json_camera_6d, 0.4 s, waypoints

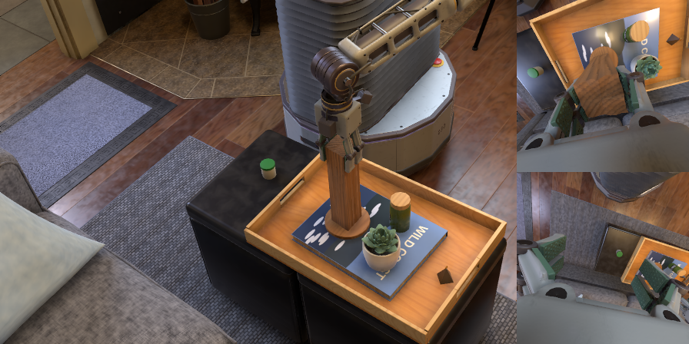R -69 -441 1647, 14 69 71, 76 39 -52, 112. L 181 -38 1479, 14 69 71, 76 39 -52, 54. Camera 1704, -14 -69 -71
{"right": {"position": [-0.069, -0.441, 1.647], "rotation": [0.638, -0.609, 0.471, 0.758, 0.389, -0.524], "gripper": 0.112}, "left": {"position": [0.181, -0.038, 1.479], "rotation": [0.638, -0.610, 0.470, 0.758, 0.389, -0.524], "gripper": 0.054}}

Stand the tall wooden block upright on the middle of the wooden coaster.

{"right": {"position": [-0.069, -0.441, 1.647], "rotation": [0.639, -0.608, 0.471, 0.757, 0.389, -0.525], "gripper": 0.112}, "left": {"position": [0.180, -0.038, 1.479], "rotation": [0.638, -0.610, 0.470, 0.758, 0.389, -0.523], "gripper": 0.079}}
